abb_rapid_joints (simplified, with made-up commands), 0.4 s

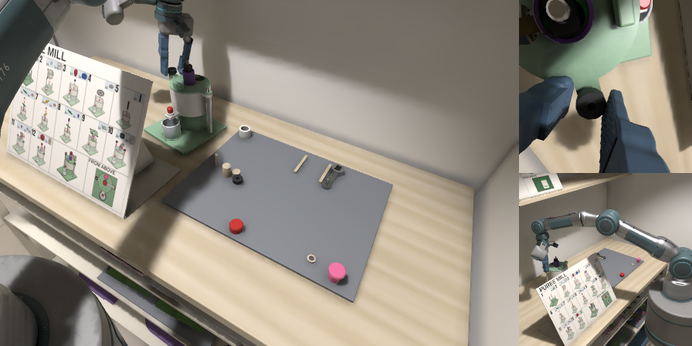R joints -24 60 45 8 79 -35, 680 327 161, -14 10 -99, -82 54 17, 30. Torso joints 234. Base. Camera 113 -322 546, 64 36 -68, 54 -84 6
MoveAbsJ [-23.9,59.9,45.4,8.4,79.4,-34.7], v10, fine, tool0;
g_MoveTo 30.4;
Set_torso [234.2];
Set_base [0.0,0.0,0.0];

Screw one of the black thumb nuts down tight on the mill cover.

MoveAbsJ [-25.4,64.4,36.5,1.0,88.7,-84.6], v100, fine, tool0;
Set_base [0.0,0.1,0.0];
